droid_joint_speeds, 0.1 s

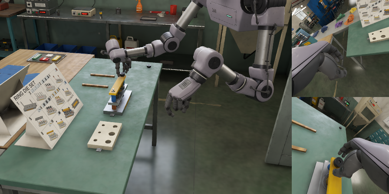R joints 25 8 60 -20 -111 132, 443 -434 157, 0 -1 -100, -76 -65 0, 51, tips 15 14 125, 23 80 125, 5 80 126, -11 40 66, -27 38 60. L joints -1 13 129 10 -91 8, 439 311 314, 0 0 -100, -100 0 0, 36, tips 15 -21 124, 23 -72 125, 5 -72 126, -11 -40 66, -27 -37 59. Torso joints 673. Base. Camera 873 1113 869, -31 -82 -48, -94 35 2

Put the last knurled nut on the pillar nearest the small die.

[-0.35, -0.07, 0.50, -0.43, 0.32, -0.92, 0.47, 0.000, 0.000, 0.000, 0.000, 0.000, 0.000, 0.000, 0.000, 0.000, 0.000, 0.000, 0.000, 0.000, 0.000, 0.000, -0.02, 0.02, 0.01, 0.01, 0.00, 0.01, 0.62, 0.000, 0.000, 0.000, 0.000, 0.000, 0.000, 0.000, 0.000, 0.000, 0.000, 0.000, 0.000, 0.000, 0.000, 0.000, 0.000, 0.000, 0.000, 0.00]
